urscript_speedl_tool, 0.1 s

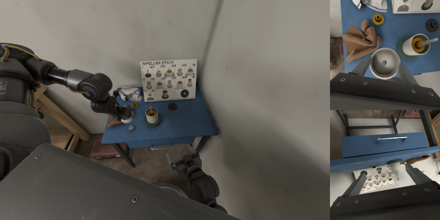R 73 586 210, -34 47 82, -92 0 -38, 110. L -222 516 389, 9 91 41, 98 0 -21, 75. Base. Head 18 50. Camera 1455, 0 77 64, 100 0 0

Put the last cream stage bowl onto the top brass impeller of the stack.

speedl(in_tool([0.000, 0.000, 0.000, 0.00, 0.00, 0.00]), a=5) # right
rq_move(0) # right
speedl(in_tool([0.126, 0.123, -0.036, -0.07, 0.00, 0.13]), a=5) # left
rq_move(95) # left
set_base([0.000, 0.000, 0.00])
set_head([0.00, 0.00])
